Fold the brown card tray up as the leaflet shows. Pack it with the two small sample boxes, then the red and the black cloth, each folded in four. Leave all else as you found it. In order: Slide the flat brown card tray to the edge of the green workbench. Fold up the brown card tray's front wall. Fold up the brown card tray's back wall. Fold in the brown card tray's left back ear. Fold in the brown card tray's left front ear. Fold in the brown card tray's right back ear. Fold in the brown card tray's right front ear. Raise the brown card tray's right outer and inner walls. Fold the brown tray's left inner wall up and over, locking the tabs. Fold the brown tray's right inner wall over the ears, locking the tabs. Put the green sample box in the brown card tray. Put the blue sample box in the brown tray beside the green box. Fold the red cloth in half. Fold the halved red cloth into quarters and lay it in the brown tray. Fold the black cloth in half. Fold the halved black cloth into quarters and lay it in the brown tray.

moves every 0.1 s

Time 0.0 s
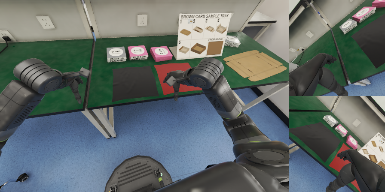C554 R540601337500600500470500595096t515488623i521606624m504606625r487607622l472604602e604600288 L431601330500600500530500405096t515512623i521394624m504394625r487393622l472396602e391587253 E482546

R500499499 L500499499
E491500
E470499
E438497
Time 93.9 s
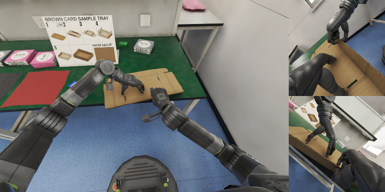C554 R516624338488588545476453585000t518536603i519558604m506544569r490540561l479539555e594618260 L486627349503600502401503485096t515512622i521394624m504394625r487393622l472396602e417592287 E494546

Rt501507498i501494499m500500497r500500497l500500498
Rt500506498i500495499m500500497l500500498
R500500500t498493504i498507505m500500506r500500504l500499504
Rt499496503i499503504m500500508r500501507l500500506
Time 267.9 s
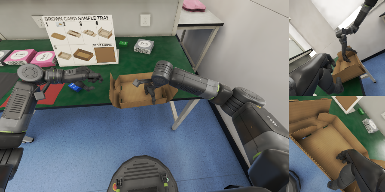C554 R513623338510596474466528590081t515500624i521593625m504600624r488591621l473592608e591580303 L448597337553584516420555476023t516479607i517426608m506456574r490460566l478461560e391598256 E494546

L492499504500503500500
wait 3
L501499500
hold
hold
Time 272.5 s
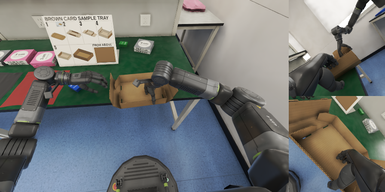C554 R513623338510596474466528590081t515500624i521593625m504599624r488591621l473592608e591580303 L445610342556583509418556487055t515488624i521417625m504417625r488419622l472418609e398599264 E494546

L508504501t500499500i500502500m500502500r500502500l500501500
L509503501t500497500i500502500r500502500l500501500
L508501501t500489499i500506500m500505500
L505500500t500499500i500501500m500501500
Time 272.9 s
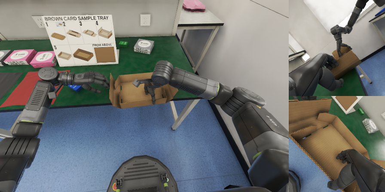C554 R513623338510596474466528590081t515500624i521593625m504599624r488591621l473592608e591580303 L448612343556583509418556488041t515479624i521423625m504421625r488421622l472419609e399600264 E494546

Lt500503500i500501500m500502500
Li500498500
hold
hold
L501499500
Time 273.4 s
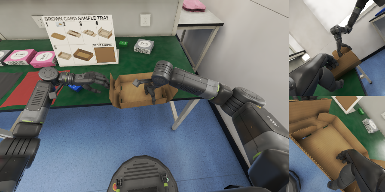C554 R513623338510596474466528590081t515500624i521593625m504599624r488591621l473592608e591580303 L448612342556583509418556488047t515484624i521421625m504422625r488421622l472419609e399600264 E494546

L503500500
L505500501
L506500501
L507499501
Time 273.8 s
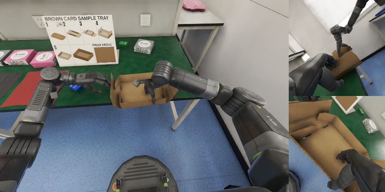C554 R513623338510596474466528590081t515500624i521593625m504599624r488591621l473592608e591580303 L450612343556583509418556488048t515484624i521421625m504422625r488421622l472419609e400601265 E494546

L507498501500499500500
L508497501
L507497500
L507497500
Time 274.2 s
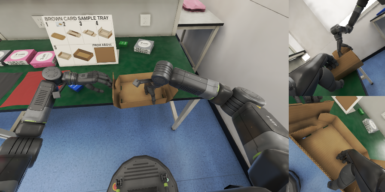C554 R513623338510596474466528590081t515500624i521593625m504599624r488591621l473592608e591580303 L452611343556582509419557487047t515484624i521421625m504422625r488421622l472419609e400601265 E494546

L507497500
L507496501m499499500e500497502
L507496501
L506497501
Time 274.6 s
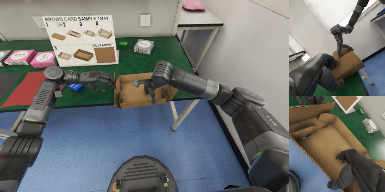C554 R513623338510596474466528590081t515500624i521593625m504599624r488591621l473592608e591580303 L455610344556582509419557487047t515484624i521421625m503422625r488421622l472419609e401601266 E494546

L507498500
L507498500
L507498501
L507499501m501499500
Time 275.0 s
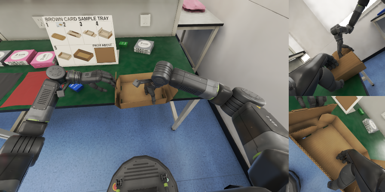C554 R513623338510596474466528590081t515500624i521593625m504599624r488591621l473592608e591580303 L457610344556582509419557487047t515484624i521422625m503422625r488421622l472419609e401601266 E494546

L507499501
L507500500
L507499501m500501500
L508499501
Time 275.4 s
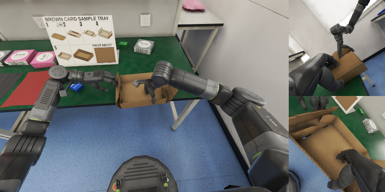C554 R513623338510596474466528590081t515500624i521593625m504599624r488591621l473592608e591580303 L459610345556582509419557487047t515484624i521422625m504421625r488421622l472419609e402601267 E494546

L508499501i500500501
L507499500
L507499500
L507499501i500499500
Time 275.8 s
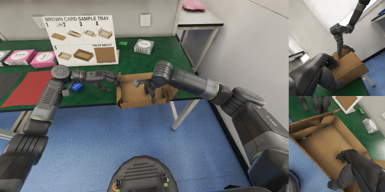C554 R513623338510596474466528590081t515500624i521593625m504599624r488591621l473592608e591580303 L462610345556582509419557487047t515484624i521423626m504422625r488421622l472419609e403602267 E494546

L508500501
L507500501i500498500
L507500501500500501500
L507500501i500497500
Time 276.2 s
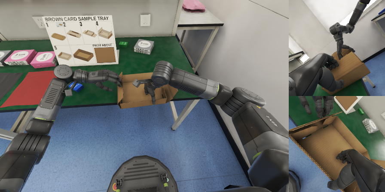C554 R513623338510596474466528590081t515500624i521593625m504599624r488591621l473592608e591580303 L464610345555583509418556487047t515484624i521423626m504422625r488421622l472419609e405602268 E494546

L508500501
L508500500500500501500
L507501500
L507501501
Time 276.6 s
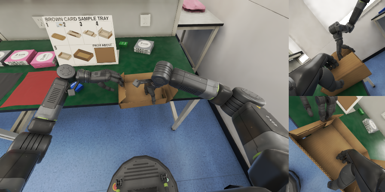C554 R513623338510596474466528590081t515500624i521593625m504599624r488591621l473592608e591580303 L467610346555583509418555487047t515484624i521422626m504422625r488421622l472419609e406602269 E494546

L507502501500500501500
L507502501
L506502501500500501500
L507502501499500503500
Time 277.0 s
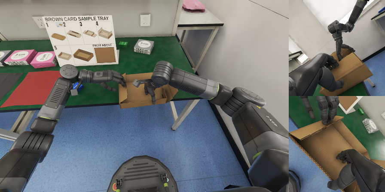C554 R513623338510596474466528590081t515500624i521593625m504599624r488591621l473592608e591580303 L469611346554584509417555487047t515484624i521422626m504422625r488421622l472419609e407603270 E494546

L507503501499500505500
L507503500499500507500
L506504500499500508500
L506505500499500509500m500499500
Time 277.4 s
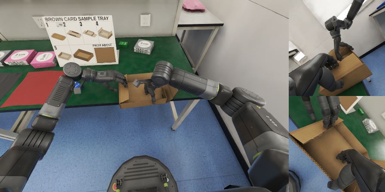C554 R513623338510596474466528590081t515500624i521593625m504600624r488591621l473592608e591580303 L471613346546589508413547486047t515484624i521421626m504422625r488421622l472419609e407601272 E494546

L506505500498500510500
L505506500498500512500
L505506501498500514500i500501500m500500501
L505507500498500515500
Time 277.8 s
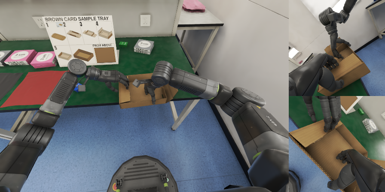C554 R513623338510596474466528590081t515500624i521593625m504600624r488591621l473592608e591581303 L472615347531595505406532485047t515484624i521421626m504423625r488421622l472419609e407598275 E494546

L504506500497500515500t500499500m500499501r500502500l500502500
L503507500497500515500t500493499i500504499m500501500
L503506500498500514500t500487499i500506499m500502500r500502500l500502500
L502506500498500512500t501481497i500509499m500504500
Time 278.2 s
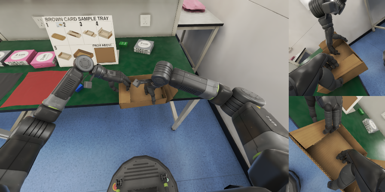C554 R513623338510596474466528590081t515500624i521593625m504600624r488591621l473592608e591581303 L472617347513599503402514484039t515478624i521425625m504424624r488423622l472421609e408594279 E494546

L501505500499500508500t501489498i500506499r500505500l500505500
Lt500496500i500503500m500502501r500506500l500506500
Lt500498500i500502500
L500505500499500502500t500499500i500501501
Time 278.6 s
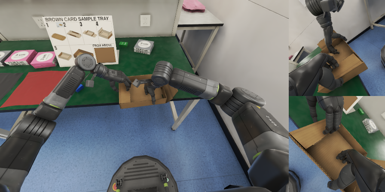C554 R513623339510596474466528590081t515500624i521594625m504600623r488591621l473592608e591581303 L472617347510599503402510484039t515479624i521425625m504424624r488429622l472427609e409593281 E494546

Lt500499500m500501501
Lt499500500i500499500
hold
Lt500501500
Lm500500501
hold
Lt500499500m500500501r500501500
L499506499499500502500
L499508499t500498500i500501500m500501501
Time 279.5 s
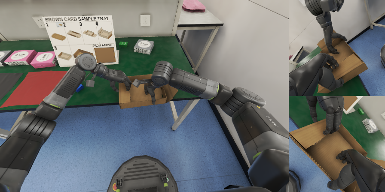C554 R513623338510596474466528590081t515500624i521594625m504600623r488591621l473592608e591581303 L473617347509600502402509484041t515481625i521424625m504425624r488430622l472427609e409593281 E494546

L499509499499500503500t500493499i500503500m500502501
L498510499t500489498i500506500m500503501
L498511499498500504500t501489498
R503512496 L498512499l501501500
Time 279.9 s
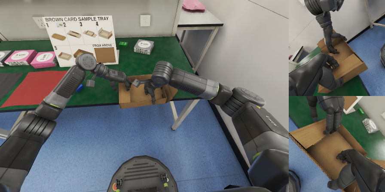C554 R513623339510596474466528590081t515501624i521594625m504600623r488591621l473592608e591581303 L473617347508600502402508484039t515479624i521424625m504425624r488430622l472427609e409592282 E494546

L500500501500500500500t500492498i500505499
hold
Lm500503500
Lt500492499
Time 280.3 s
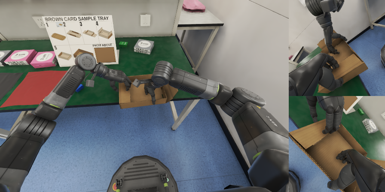C554 R513623338510596474466528590081t515500624i521593625m504599624r488591621l473592608e591581303 L473616347509600503402510485037t515479624i521428625m504425625r488430622l473428609e409593281 E494546

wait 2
R503510494t500501500 Lt500494499i500501500m500502500
R504508493t499500500i500502500r500502500l500502499 Lt500496499i500500501
R504504492t500494501i500503501m500501502r500508500l500507497 Lt500497500i500499501m500501500
R504498492t500492500i500504501m500501502r500509500 Lt500498500
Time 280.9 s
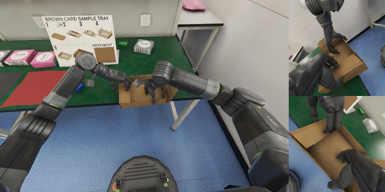C554 R513623337510596473466529590085t515498625i521596626m504602624r488594622l473594608e591580303 L473616347509600503402509485038t515480624i521428625m504426625r488430622l473428609e409592281 E494546

R503491494t500493500i500505500r500508500l499507497 Li500498500
R502483496i500504499l499504498 Lt500499500
R500473499i500503499l500502499
R499470500
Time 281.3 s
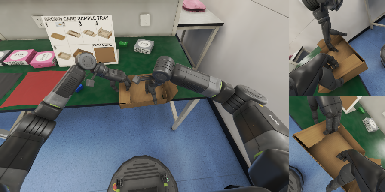C554 R514617335511595470467532589094t515492624i521601625m504602625r488602622l472600604e591578303 L473616346509600503402509485039t516480625i521426625m504426625r488430622l473428609e409592280 E494546

R499470502
R499472504 L500501499
R498475507
R497479508
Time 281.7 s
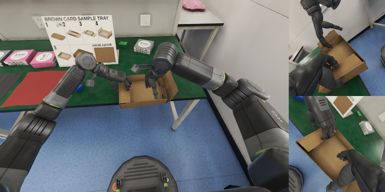C554 R513606337511595469467533589095t515492624i521602625m504602625r488602622l472601604e589573306 L473616347508600503402509484039t516480625i521426625m504426625r488430622l473428609e409592281 E494546

R497488506
hold
hold
hold
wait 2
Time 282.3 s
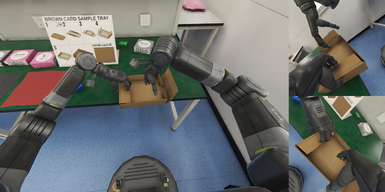C554 R512603339511594469467533588095t515492624i521602625m504602625r488602622l472601604e587571307 L473616347508600503402509484039t516480625i521426625m504426625r488430622l473428609e409592280 E494546

hold
R500500499
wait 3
R500498503502500501500
R499496507505499502500t500502501i500499501r500499500l500499500
R499494511508499503500m500499500
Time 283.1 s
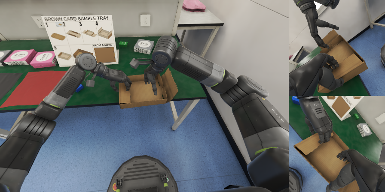C554 R512603340510595472466530589095t515492624i521602625m504602625r488602622l472600604e588571307 L473616347508600503402509484039t516480625i521426625m504426625r488430622l473428609e409592280 E494546

R498494513510498504500i500498500m500498500r500498500l500499500
R498494515511498504500t500504501i500498501m500499500
R498495516511498504500t500500499i500499500m500498500r500498500l500500501
R498496516511498505500t500502500i500499500m500499500
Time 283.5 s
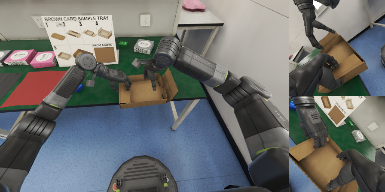C554 R511601347506599485462516591089t515495625i521600626m504600625r488600622l472600604e589571306 L473616347508600503402509484039t516480625i521426625m504426625r488430622l473428609e409592280 E494546

R498497516512498505500t500508502i500495501m500497500r500498500l500499501e508501496
R498498515512498505500t500499500i500500499m500500499l500501499
R498498515511499505500t500505500i500499500m500499500l500498501
R498499514510499504500t500495498i500502499m500499500
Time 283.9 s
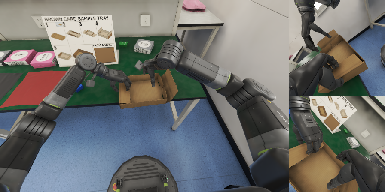C554 R510600354499600501460499592085t515498626i521597626m504599625r488598622l473598606e592572305 L473617347508600503402509484039t516480625i521426625m504426625r488430622l473428609e409592280 E494546

R498500515510499504500t500499499i500499500m500498501r500499500
R498501516509498504500t500497500m500499500
R498502517508499503500t500507501i500495500m500497500r500498500
R497504519507499503500t500499500i500501500m500501500
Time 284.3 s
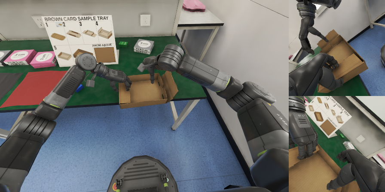C554 R509601361494599513458486590083t515497625i521595626m504596625r488597622l472597606e593575303 L473617347508600503402509484039t516480625i521426625m504426625r488430622l473428609e409592280 E494546

R496507519506499503500t500506500i500498500m500499500l499500500
R497508519506499503500t500496499i500501500l499500500
R498509517506499503500t500500499i500499500m500498500r500499500l500499500
R499510514507499503500t500502500i500498500m500498500l500501500
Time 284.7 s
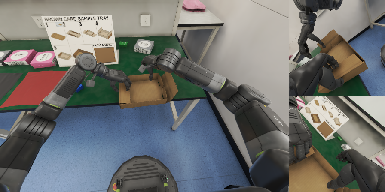C554 R507604369490597520458477588082t515498625i521595626m504595625r488596622l472594607e592578303 L473617347508600503402509484039t516480625i521426625m504426625r488430622l473428609e409592280 E494546

R499511511507499503500t500499500i500499500
R499512506506500503500t500501500l500502499
R500512503504500502500t500507500i500497500m500498500
R500514501t500498500i500501500m500499500
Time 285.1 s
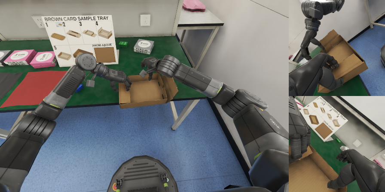C554 R507609373487595528458469586077t515502625i521593626m504594625r488595622l472595607e592582301 L473617346508600503402509484039t516480625i521426625m504426625r488430622l473428609e409592280 E494546

R500516500t500504500i500497500m500498500
R500519499t500497499i500502500m500501500e500506497
R500519498
R501517497
